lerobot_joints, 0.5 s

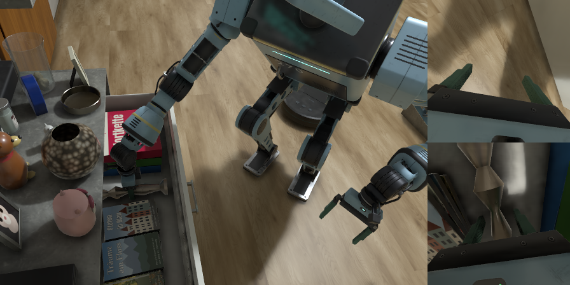R joints 71 26 -28 37 43 -58 37, 530 -427 89, -4 3 -100, -71 -71 0, 62. L joints 8 39 2 134 35 -64 26, 369 298 316, 35 -24 -91, 0 -97 25, 110. Torso joints 27. Camera 1078 227 1214, -61 -34 -71, -56 83 8
{"right_j1.pos": 71.4, "right_j2.pos": 26.2, "right_j3.pos": -28.5, "right_j4.pos": 36.9, "right_j5.pos": 43.2, "right_j6.pos": -58.3, "right_j7.pos": 37.4, "right_grip.pos": 57, "left_j1.pos": 8.3, "left_j2.pos": 39.2, "left_j3.pos": 2.0, "left_j4.pos": 134.3, "left_j5.pos": 35.2, "left_j6.pos": -64.1, "left_j7.pos": 26.2, "left_grip.pos": 100, "t1.pos": 26.8}

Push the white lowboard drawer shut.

{"right_j1.pos": 61.3, "right_j2.pos": 36.8, "right_j3.pos": -29.8, "right_j4.pos": 71.6, "right_j5.pos": 39.7, "right_j6.pos": -69.7, "right_j7.pos": 57.6, "right_grip.pos": 57, "left_j1.pos": 8.3, "left_j2.pos": 39.2, "left_j3.pos": 1.9, "left_j4.pos": 134.2, "left_j5.pos": 35.1, "left_j6.pos": -64.1, "left_j7.pos": 26.2, "left_grip.pos": 100, "t1.pos": 27.4}
